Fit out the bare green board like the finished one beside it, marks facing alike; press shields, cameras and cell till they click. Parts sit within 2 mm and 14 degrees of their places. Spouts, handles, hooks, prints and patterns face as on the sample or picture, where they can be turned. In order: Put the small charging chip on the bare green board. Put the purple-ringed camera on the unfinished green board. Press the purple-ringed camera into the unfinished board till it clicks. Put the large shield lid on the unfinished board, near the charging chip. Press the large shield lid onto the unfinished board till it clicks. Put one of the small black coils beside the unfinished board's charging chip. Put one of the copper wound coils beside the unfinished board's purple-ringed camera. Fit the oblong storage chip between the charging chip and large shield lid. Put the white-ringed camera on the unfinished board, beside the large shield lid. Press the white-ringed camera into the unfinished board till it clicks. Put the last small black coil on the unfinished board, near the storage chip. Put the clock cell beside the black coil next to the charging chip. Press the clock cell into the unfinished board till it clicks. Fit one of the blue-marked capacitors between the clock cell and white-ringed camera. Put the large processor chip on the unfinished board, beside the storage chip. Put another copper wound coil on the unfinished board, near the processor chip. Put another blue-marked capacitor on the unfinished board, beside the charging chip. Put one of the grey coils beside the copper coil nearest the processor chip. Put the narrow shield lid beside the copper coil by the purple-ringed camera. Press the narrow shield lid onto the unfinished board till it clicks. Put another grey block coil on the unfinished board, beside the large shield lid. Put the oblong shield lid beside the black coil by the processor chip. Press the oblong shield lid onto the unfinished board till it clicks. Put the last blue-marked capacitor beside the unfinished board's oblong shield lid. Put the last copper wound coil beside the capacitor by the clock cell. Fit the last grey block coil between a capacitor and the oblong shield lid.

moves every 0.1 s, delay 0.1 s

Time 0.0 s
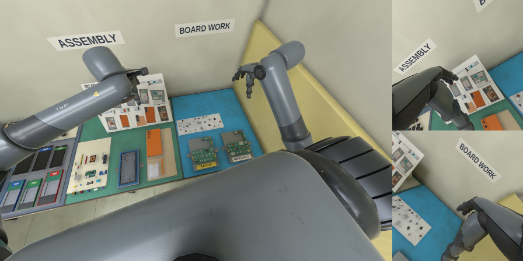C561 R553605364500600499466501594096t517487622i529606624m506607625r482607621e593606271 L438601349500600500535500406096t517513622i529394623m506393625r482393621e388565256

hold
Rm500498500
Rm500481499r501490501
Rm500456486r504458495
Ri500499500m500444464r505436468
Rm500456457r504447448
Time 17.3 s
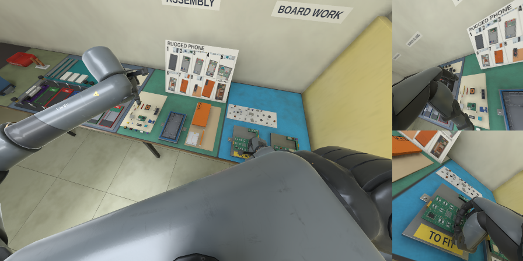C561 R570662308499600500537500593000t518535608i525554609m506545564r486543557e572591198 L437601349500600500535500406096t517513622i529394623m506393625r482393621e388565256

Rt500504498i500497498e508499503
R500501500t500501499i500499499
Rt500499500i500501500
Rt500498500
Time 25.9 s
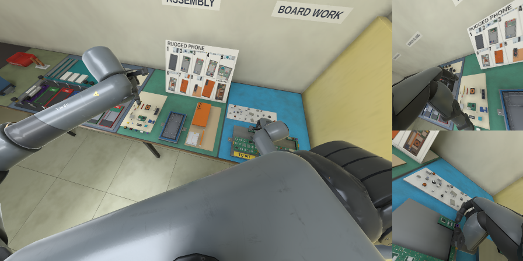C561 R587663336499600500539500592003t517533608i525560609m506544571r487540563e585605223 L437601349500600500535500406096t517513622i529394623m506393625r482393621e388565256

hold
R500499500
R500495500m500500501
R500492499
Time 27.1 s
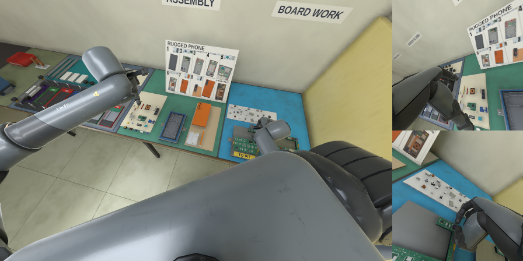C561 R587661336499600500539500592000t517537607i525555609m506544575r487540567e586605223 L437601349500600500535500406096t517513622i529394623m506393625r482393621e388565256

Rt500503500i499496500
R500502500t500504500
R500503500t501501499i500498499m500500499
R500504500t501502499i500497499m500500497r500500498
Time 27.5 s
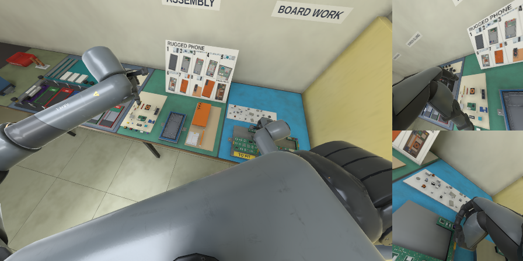C561 R587661336499600500539500592000t517540608i524552609m506544575r487540567e586605223 L437601349500600500535500406096t517513622i529394623m506393625r482393621e388565256

R500504500i500497498r500500497
R500505500t501503499i500496498m500500497
R500507500t501504499i500496498m500500497r500500497
R500508499m500500497r500500497
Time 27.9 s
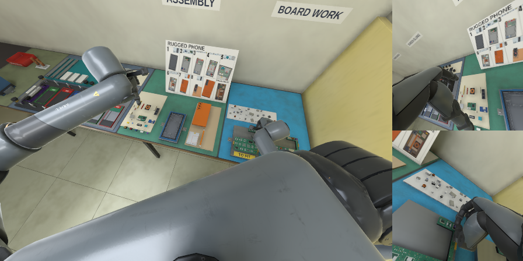C561 R588662337499600501539500592000t517540607i524551608m506544572r487540564e586605223 L437601349500600500535500406096t517513622i529394623m506393625r482393621e388565257

R500509499m500500497
Rm500500497r500500497
Rm500500497
Rm500500497r500501497
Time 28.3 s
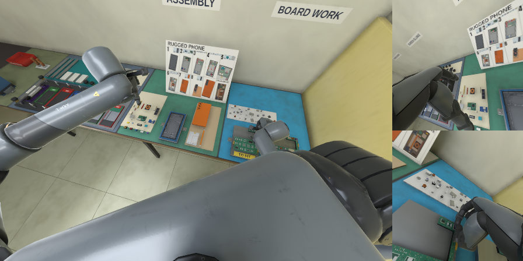C561 R587662337499600501539499592000t517540606i524551608m506544568r487540560e585605224 L438601349500600500535500406096t517513622i529394623m506393625r482393621e388565257

hold
hold
R501506499m500501499r500501499
R500504499
R500502499499501499500
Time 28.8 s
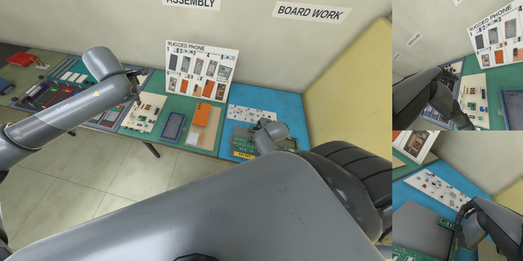C561 R587662337499600501539499592000t517540606i524551608m506544565r487541558e585605224 L438601349500600500535500406096t517513622i529394623m506393625r482393621e388565257

R500500499m500500499r500501499
R500498500
R500496500
R501493500
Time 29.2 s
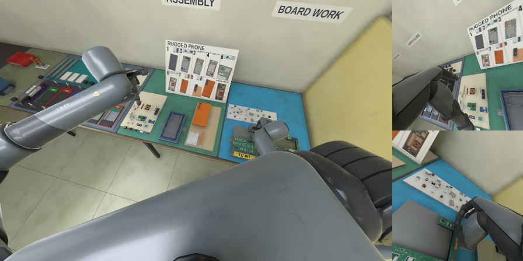C561 R587661336500600500540500592000t517541607i524551609m506545564r486542557e585605223 L437601349500600500535500406096t517513622i529394623m506393625r482393621e388565256

R501492501
R500494509500501500500t500500499i500500499m500500503r500499502
R499497519500504500500t500493500i501508500m500499507r500499505
R499500535500508501500t500488501i501513500m500499508r500498509
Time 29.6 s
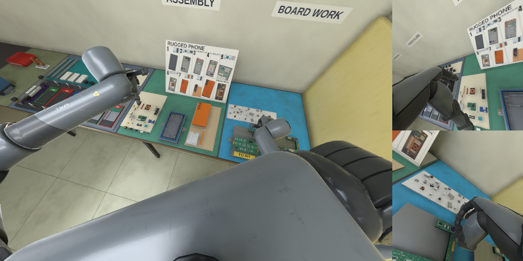C561 R587659338500600500541500591000t517540607i524551609m506544564r486542557e585606225 L437601349500600500535500406096t517513622i529394623m506393625r482393621e388565257

R499502548500510501500t500489501i501512500m500499508r500499508e494519551
R499504554500511500500t500493500m500500505e493516558
R500505552500511500500r500500502
R500506540500508500500m500501501
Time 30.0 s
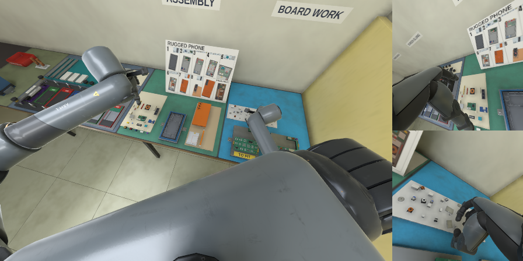C561 R587659357499600500553500585008t517529608i525564609m506543574r487541566e583613244 L437601349500600500535500406096t517513622i529394623m506393625r482393621e388565256

R499505525500505499500
R499503511501503499500
hold
hold
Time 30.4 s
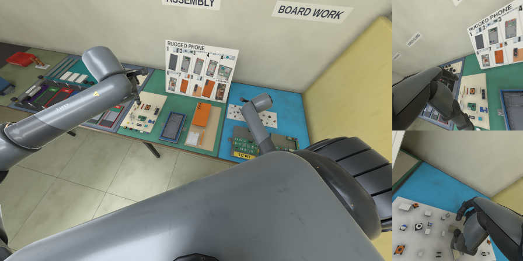C561 R587661369500600500561500580009t517528607i526565609m506544575r487540567e579615258 L437601349500600500535500406096t517513622i529394623m506393625r482393621e388565256

hold
R500503500
R500507500500499500500
R500509500
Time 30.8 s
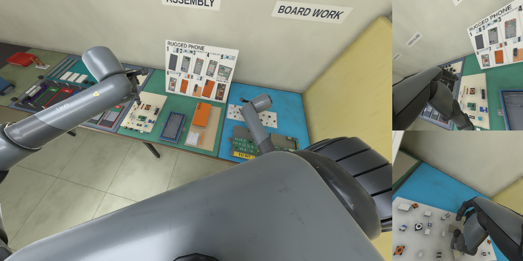C561 R587661369500600501561500579009t517528607i526565609m506544575r487540567e579615258 L437601349500600500535500406096t517513622i529394623m506393625r482393621e388565256

R500509499
R500508499
R500506500
R500504500
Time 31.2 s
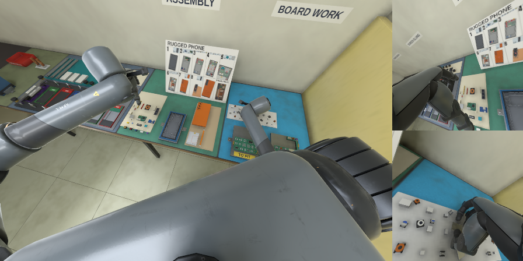C561 R587665369500600500560500580009t517528607i526565609m506544575r487540567e578615258 L437601349500600500535500406096t517513622i529394623m506393625r482393621e388565256

R500502500
hold
R500500500
Rt500505500i499495500
hold
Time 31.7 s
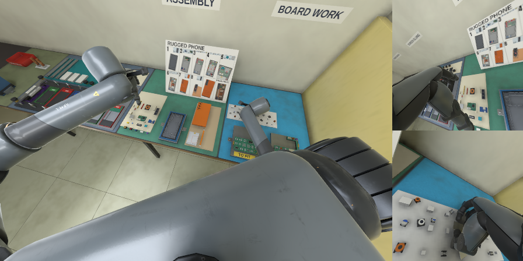C561 R587666369500600501560500580009t517528607i526565609m506544575r487540567e578615258 L437601349500600500535500406096t517513622i529394623m506393625r482393621e388565256

hold
Rt500498500i500499500
Rt501500499i500498499m500500499r500500499
Rt501501498i500497498m500500497r500500497
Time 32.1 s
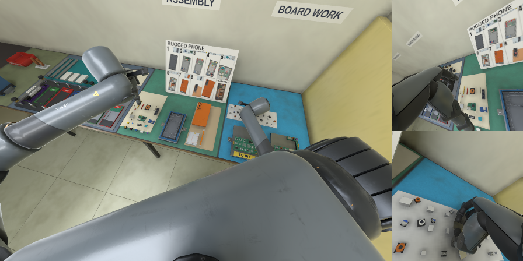C561 R587666369500600501560499580005t517531608i525561609m506544575r487540567e578615258 L437601349500600500535500406096t517513622i529394623m506393625r482393621e388565256

hold
Rt500503499i500497499m500500497r500500497
Rt500502500i500498500m500500497r500500497
Rm500500497
